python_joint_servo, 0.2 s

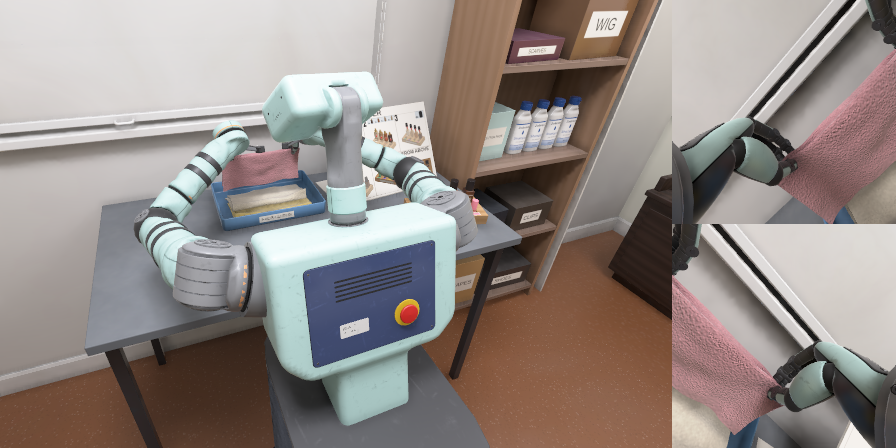R joints 88 41 -45 88 53 -91 84, 730 -97 187, 40 0 -92, 92 0 40, 4, tips 14 29 104, 19 46 105, 8 45 107. L joints 83 36 -36 88 49 -94 78, 730 99 186, 40 0 -92, -92 0 -40, 2, tips 14 -35 102, 20 -50 105, 3 -50 105. Torso joints 120. Base. Camera -396 251 707, 75 -34 -56, -39 -92 4
right.servo_j([1.534, 0.711, -0.792, 1.532, 0.931, -1.588, 1.462])
right.gripper.move(0.004)
right.move_thumb(0.014, 0.029, 0.104)
right.move_index(0.019, 0.046, 0.105)
right.move_middle(0.008, 0.045, 0.107)
left.servo_j([1.450, 0.631, -0.636, 1.535, 0.861, -1.638, 1.365])
left.gripper.move(0.002)
left.move_thumb(0.014, -0.035, 0.102)
left.move_index(0.020, -0.050, 0.105)
left.move_middle(0.003, -0.050, 0.105)
torso.move(0.120)
base.move(0.000, 0.000, 0.000)

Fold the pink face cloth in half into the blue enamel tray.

right.servo_j([1.521, 0.708, -0.806, 1.492, 0.834, -1.486, 1.433])
right.gripper.move(0.000)
right.move_thumb(0.016, 0.057, 0.091)
right.move_index(0.016, 0.027, 0.096)
right.move_middle(0.005, 0.033, 0.100)
left.servo_j([1.452, 0.614, -0.661, 1.484, 0.763, -1.534, 1.344])
left.gripper.move(0.000)
left.move_thumb(0.016, -0.057, 0.091)
left.move_index(0.017, -0.032, 0.097)
left.move_middle(0.004, -0.041, 0.101)
